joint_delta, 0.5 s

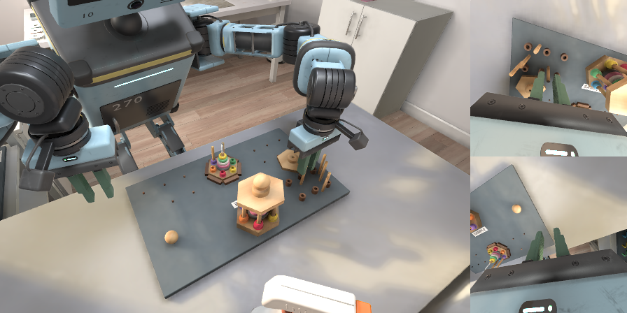R joints 149 47 -91 106 -70 101 -100, 487 -226 166, 0 0 -100, -34 -94 0, 21. L joints 134 27 -89 72 96 -97 40, 627 182 82, 0 0 -100, -9 -100 0, 18. Torso joints 270. Base. Camera 850 -210 531, -56 44 -71, 62 79 1

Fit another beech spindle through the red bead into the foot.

L500500500500500500500482 B500500500
